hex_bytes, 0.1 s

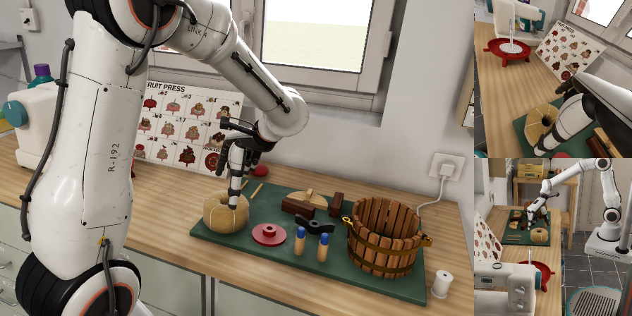R -16 458 811, -26 96 -4, -25 -2 97, 99, tips 21 -15 175, 21 148 176, 9 61 105, -14 57 94, -31 55 85. Base. Camera 582, 1 42 91, 100 -3 0

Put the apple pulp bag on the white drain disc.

7F77FB7FD800800800469800800800800800800800800800800800800800800800800800800
